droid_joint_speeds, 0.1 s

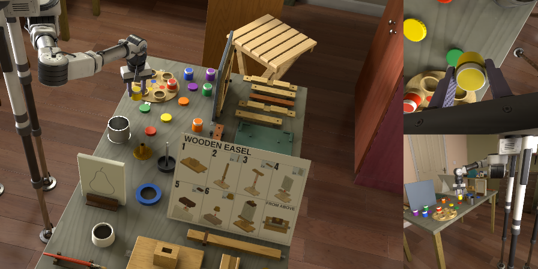R joints 89 101 -97 133 93 -78 123, 562 -143 119, 0 -1 -100, -99 -17 0, 41. Torso joints 635. Base. Camera 397 -1685 1452, 20 68 -71, 98 -20 8

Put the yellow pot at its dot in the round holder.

[-0.71, -0.11, -0.15, -0.04, -0.17, 0.03, 0.68, 0.66, -0.012, 0.000, 0.000, 0.00]
